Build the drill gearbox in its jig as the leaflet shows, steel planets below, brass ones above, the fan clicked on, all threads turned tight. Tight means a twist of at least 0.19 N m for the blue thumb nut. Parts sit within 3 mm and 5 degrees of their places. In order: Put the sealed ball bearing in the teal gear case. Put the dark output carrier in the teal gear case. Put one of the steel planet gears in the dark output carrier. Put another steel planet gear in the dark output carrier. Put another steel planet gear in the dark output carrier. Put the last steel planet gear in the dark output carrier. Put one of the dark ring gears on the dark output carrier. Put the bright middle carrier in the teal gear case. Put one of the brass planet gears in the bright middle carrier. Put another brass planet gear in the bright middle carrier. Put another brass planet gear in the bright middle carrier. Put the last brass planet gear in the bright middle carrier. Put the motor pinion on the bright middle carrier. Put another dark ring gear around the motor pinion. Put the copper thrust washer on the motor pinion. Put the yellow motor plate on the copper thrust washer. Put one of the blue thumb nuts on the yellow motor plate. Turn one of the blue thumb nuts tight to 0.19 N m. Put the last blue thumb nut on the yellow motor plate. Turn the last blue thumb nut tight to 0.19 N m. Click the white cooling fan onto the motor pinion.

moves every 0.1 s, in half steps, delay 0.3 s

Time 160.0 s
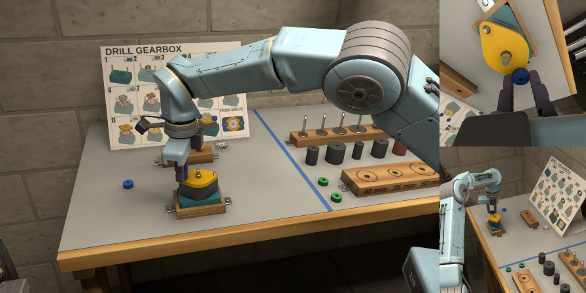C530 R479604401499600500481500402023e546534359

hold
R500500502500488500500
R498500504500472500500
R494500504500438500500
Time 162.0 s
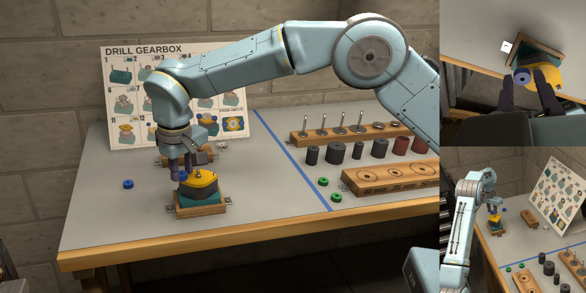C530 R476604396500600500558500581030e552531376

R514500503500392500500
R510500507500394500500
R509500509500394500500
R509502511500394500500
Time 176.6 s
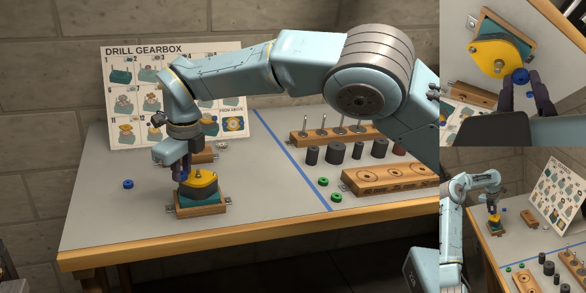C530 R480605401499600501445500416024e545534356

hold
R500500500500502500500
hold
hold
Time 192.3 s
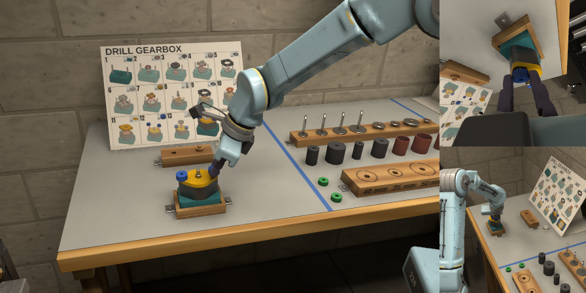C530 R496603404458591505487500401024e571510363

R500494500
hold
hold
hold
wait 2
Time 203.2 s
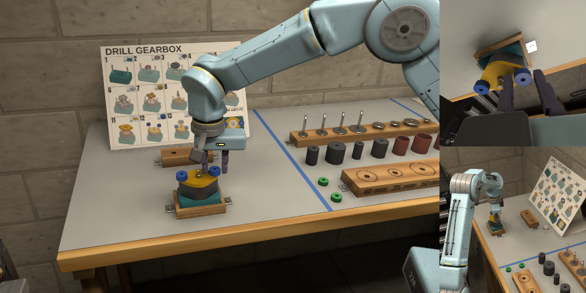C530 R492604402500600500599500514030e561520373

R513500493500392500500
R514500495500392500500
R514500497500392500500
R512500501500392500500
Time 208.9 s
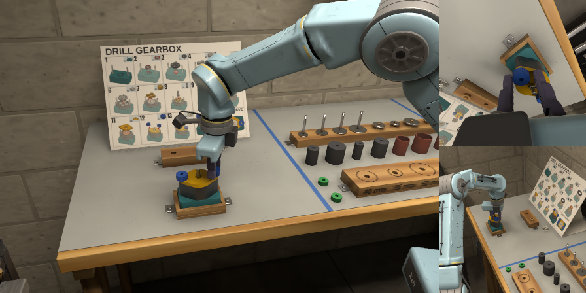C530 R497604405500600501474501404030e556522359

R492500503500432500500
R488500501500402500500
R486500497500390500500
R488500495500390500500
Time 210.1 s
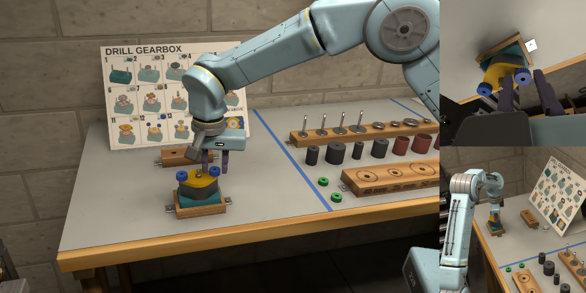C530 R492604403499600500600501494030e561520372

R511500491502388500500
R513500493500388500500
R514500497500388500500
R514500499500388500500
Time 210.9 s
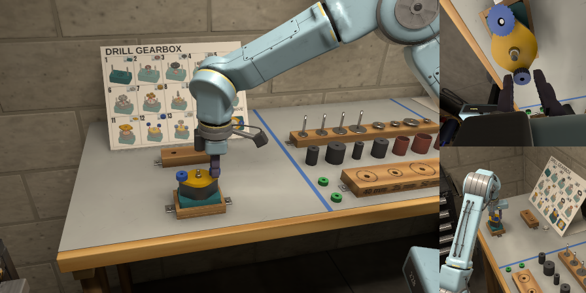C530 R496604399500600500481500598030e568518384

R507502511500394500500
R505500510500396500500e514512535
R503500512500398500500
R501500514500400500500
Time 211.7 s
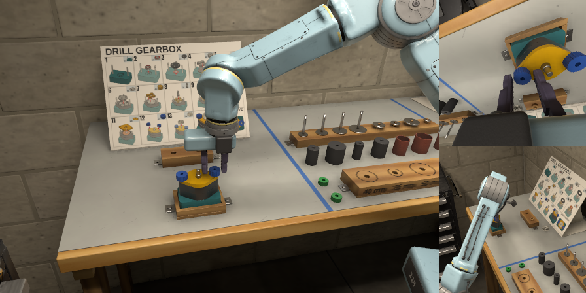C530 R499604403500600501402500481030e574521397

hold
hold
hold
hold
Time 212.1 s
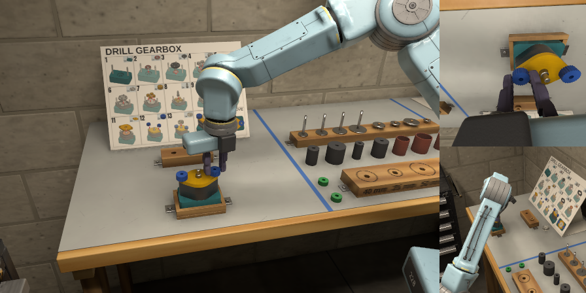C530 R499604403500600501408500461024e574523399

hold
R500500496500544500500
R501500492500588500500
R499500490500604500500
R499500490500604500500
R497500492500604500500e492492477
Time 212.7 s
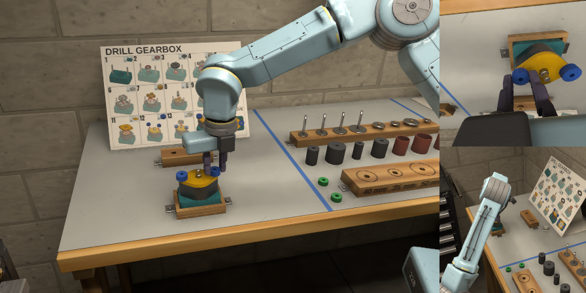C530 R499604403500600501406500465023e574522398

R495500492500604500500
R492500493500606500500
R490500495500608500500
R490500497500610500500
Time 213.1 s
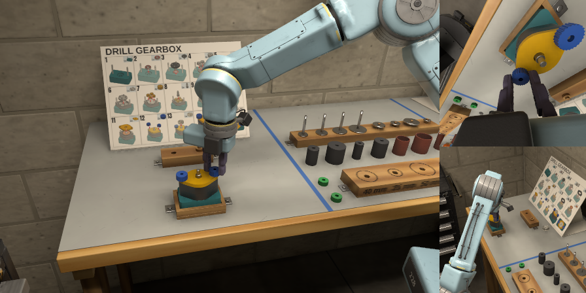C530 R498604401500600500413500550023e572520392

R488500499500608500500
R488500501500608500500
R490500503500608500500
R490500505500610500500
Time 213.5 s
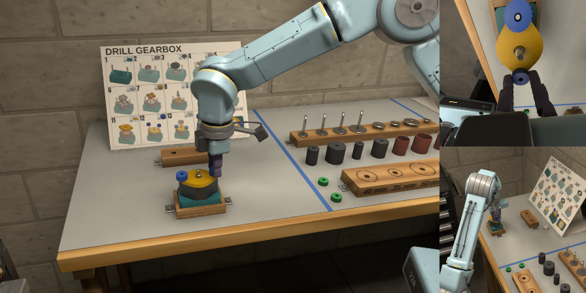C530 R497604399500600500468500595023e569519385

R491500507500612500500e485504481
R491500509500614500500
R495500512500614500500
R497500512500614500500
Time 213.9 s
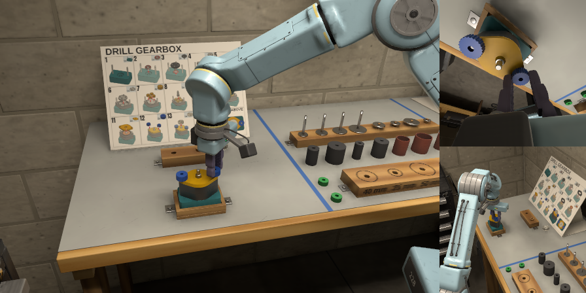C530 R494604400500600500557500582023e565519379

R499500512500614500500
R501500512500616500500
R503500510500616500500
R505500510500614500500
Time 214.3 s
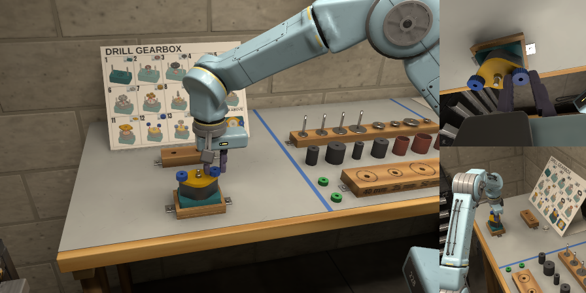C530 R493604402500600500598500520023e562520374

R507500509500614500500
R510500507500614500500
R510500503500616500500e492502473
R510500501500608500500
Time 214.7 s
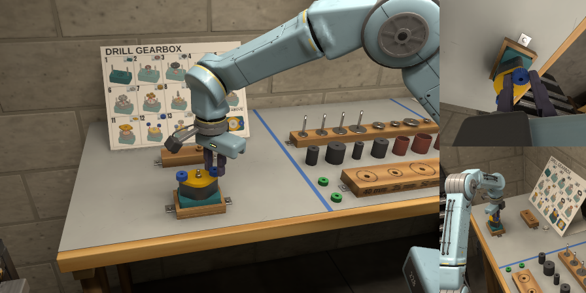C530 R494604404500600500571500429023e559520368

R506500500500574500500
R504500500500542500510
R502500500500518500506
R500500498500506500500
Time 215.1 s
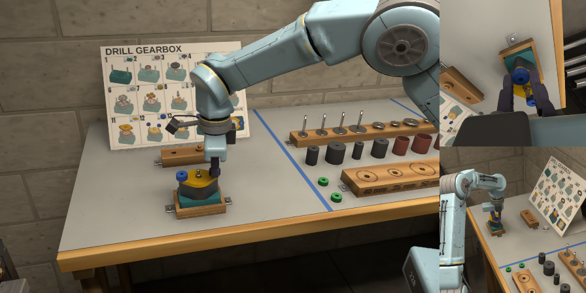C530 R496604405500600500493500400023e557521361

hold
R500502500500496500500
R500502502500484500500
R498500504500466500500
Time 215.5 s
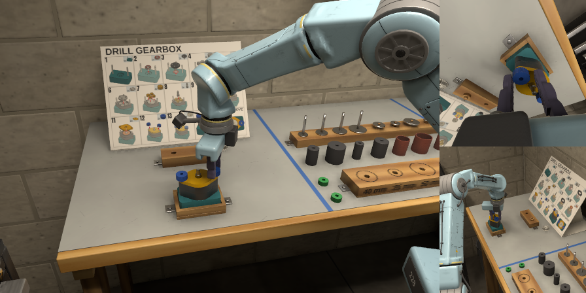C530 R497604405500600500473500404029e556521359

R492500503500432500500
R488500501500402500500
R486500497500390500500
R488498493500388500500
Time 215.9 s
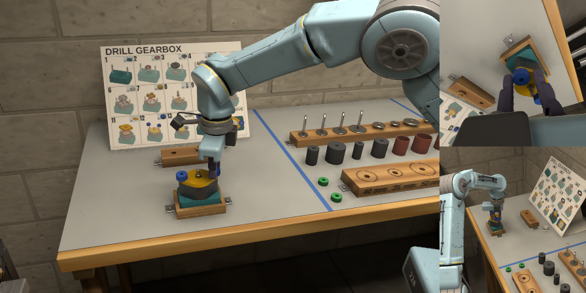C530 R496604405500600500486500401029e557521361

R489500491500388500500
R491500489500388500500
R495500488500388500500
R497498488500388500500
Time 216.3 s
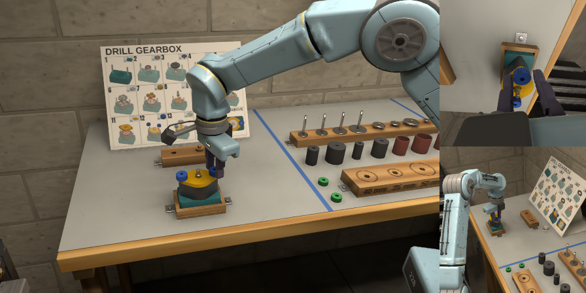C530 R494604405500600500561501420029e559521367

R499500488500388500500
R503500486500388500500e516496529
R507500486500390500500e518496529
R509500489500390500500e516496525
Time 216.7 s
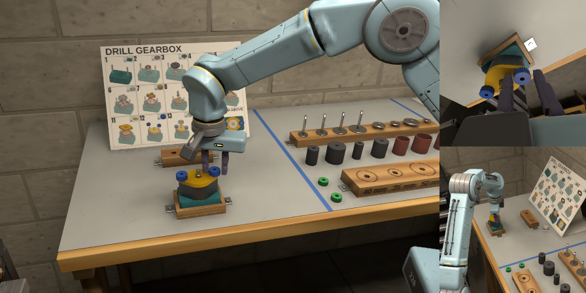C530 R492604402499600500600501494029e561520373

R509502491500390500500e516496523
R511500493500388500500e516496525
R514500497500388500500e518496527
R514500499500388500500e520496528
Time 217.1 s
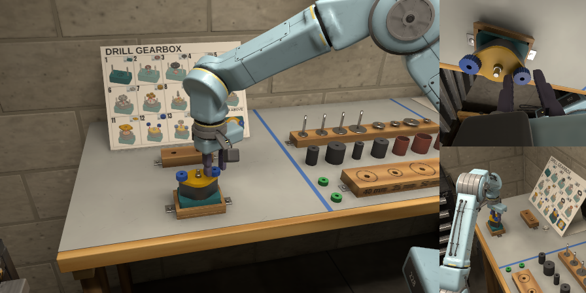C530 R494604400500600500570500571029e564519379

R514500503500390500500e518498527
R514500503500392500500e518500529
R512500507500394500500
R509500509500394500500
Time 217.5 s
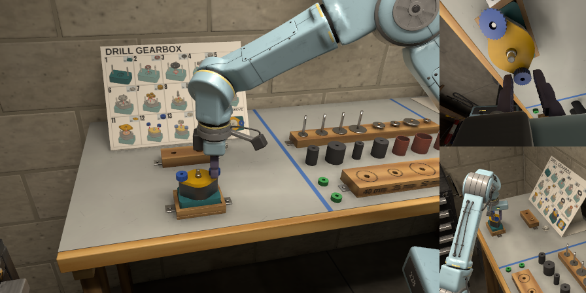C530 R496604399500600500492500600029e568519384

R507500511500396500500
R505500512500398500500
R503500512500398500500
R501500512498398500500
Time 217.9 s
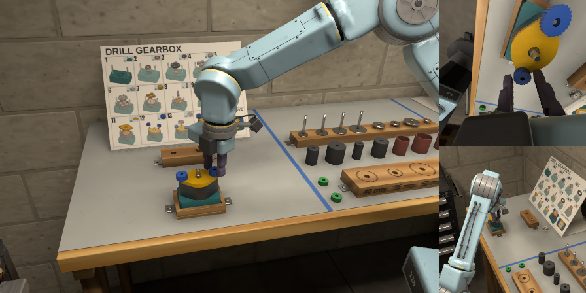C530 R499604400500600501422500562029e572519391

R499500510498416500500
R495502508500444500500
R496500502500470500471
R498500500500488500500
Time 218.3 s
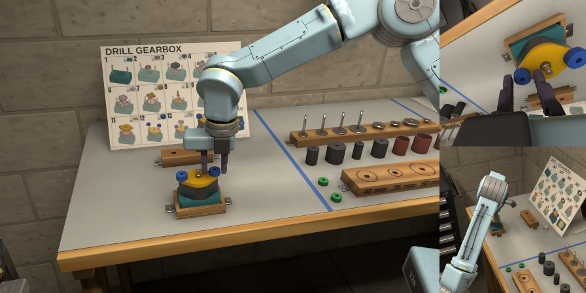C530 R499604402500600501401501489029e574521397

hold
hold
hold
hold
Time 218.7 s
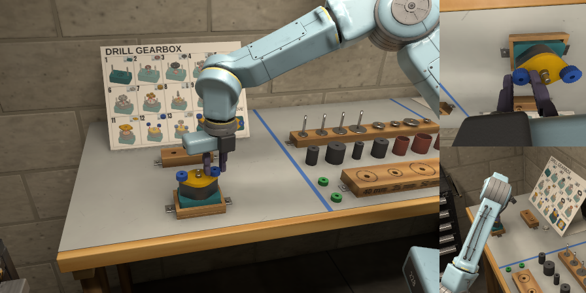C530 R499604403500600501408501461024e574523399

hold
R500500496500544500500
R501500492500588500500e497492482
R499500490500602500500e496490478
R499500490500604500500e492488473
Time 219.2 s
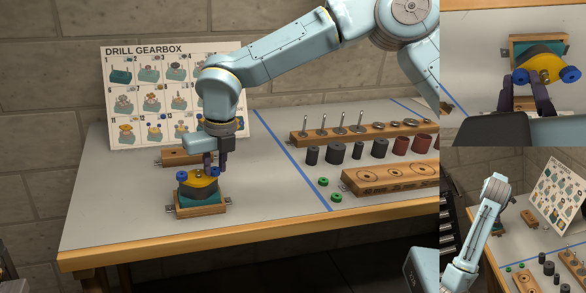C530 R499604403500600501406501466023e574523399

R497500490500606500500
R495500492500604500500
R492500493500604500500
R490500493500608500500
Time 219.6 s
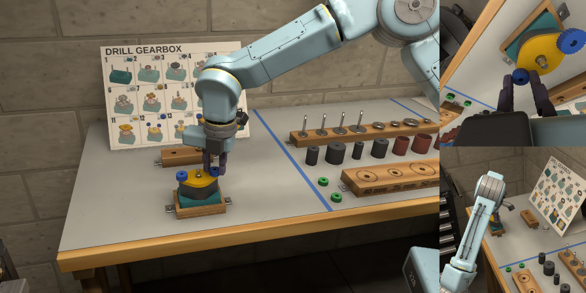C530 R499604401500600500409500542023e573521394

R490500495500610498500
R490500497500610498500
R490500499500608500500
R490500501500610500500e486502477
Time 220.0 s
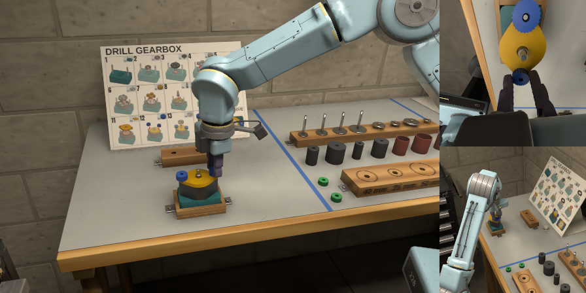C530 R497604399499600500468500595023e570519387

R490500503500610498500e485504479
R492500505500612498500
R493500508500614500500
R495500510500614500500
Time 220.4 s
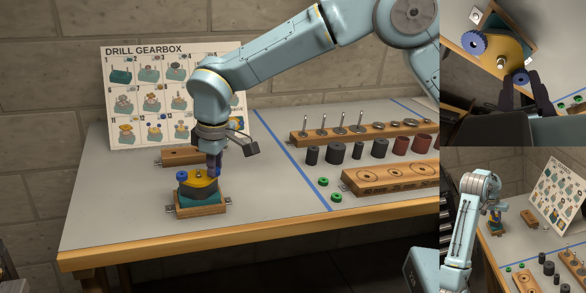C530 R494604400499600500548500587023e566519381

R497500510500614500500
R499500510500614500500
R501500510500616500500
R503500508500614500500
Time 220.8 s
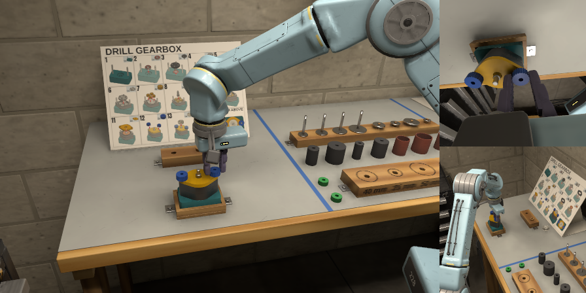C530 R493604402499600500598500520023e563519375

R505500508500614500500
R508500507500616500500e492502477
R510500507500616500500
R510500505500614500500
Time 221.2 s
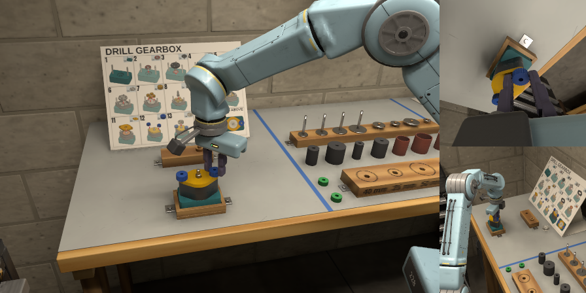C530 R494604404500600501578501437023e560520369

R510500503500606500500
R506500500500576502500
R504500500500544500510
R500500500500518500506
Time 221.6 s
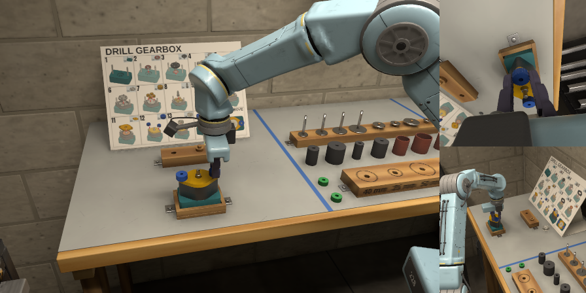C530 R496604405500600500502500400023e558521363

hold
R500500500500500500500
R500500500500498500500
R500500502500486500500
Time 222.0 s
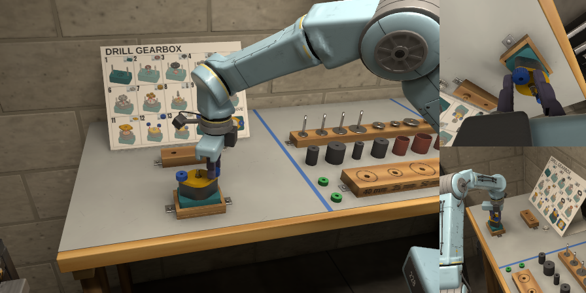C530 R497604405500600500473500404029e556521359

R498500506500466500500
R494500506500432500500
R488500501500402500500
R486500497500390500500
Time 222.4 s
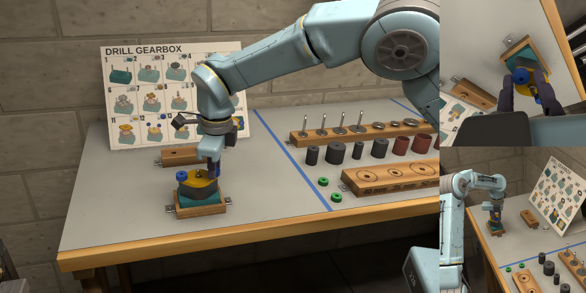C530 R497604405500600500481500402029e556521360

R488500493500388500500
R491500491500388500500
R491500489500388500500
R493500487500388500500
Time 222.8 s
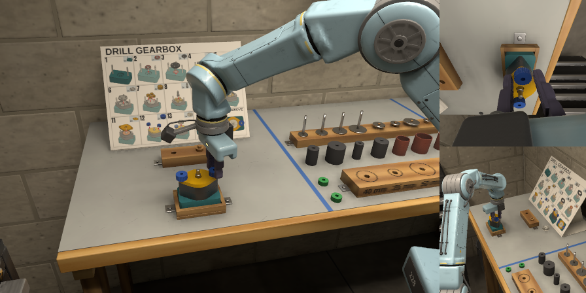C530 R494604405500600500551500414029e558521366

R497500486500388500500
R501500486500390500500e516496529
R503500486500388500500
R505500488500388500500
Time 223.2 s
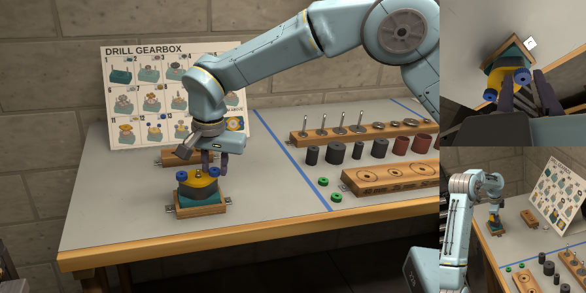C530 R492604403499600500599501483029e560521371

R507500488500388500500
R511500491500390500500
R513500493500390500500
R512500495500388500500
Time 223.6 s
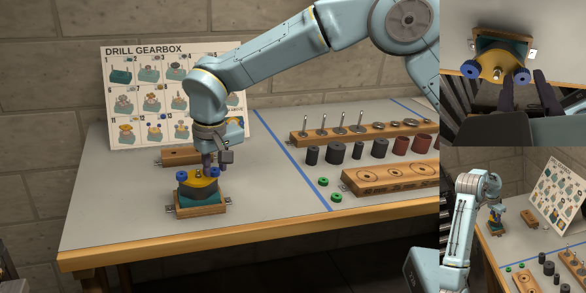C530 R493604400499600500577500563029e564520377

R514500499500388500500
R514500501500390500500
R514500505500394500500
R512500507500394500500e518504535
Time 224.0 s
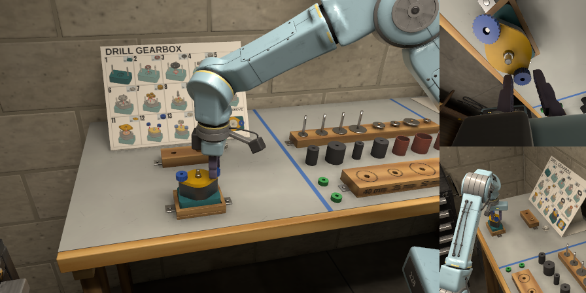C530 R496604399500600500503500600029e567519383

R509500509500394500500e517506537
R507500511500394500500
R505500510500398500500
R503500512500398500500
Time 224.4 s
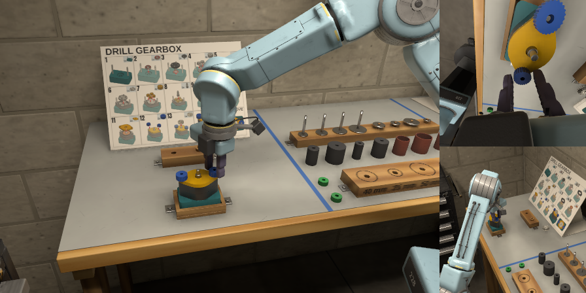C530 R498604400500600500429500570029e571519389

R501502512500400500500
R499502510498416500500
R498500506498442500500
R496500504500470500471
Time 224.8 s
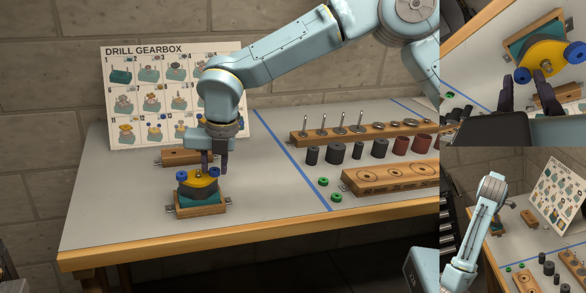C530 R499604402500600501400500500029e573521396

R496500502500488500500
R498500500
hold
hold
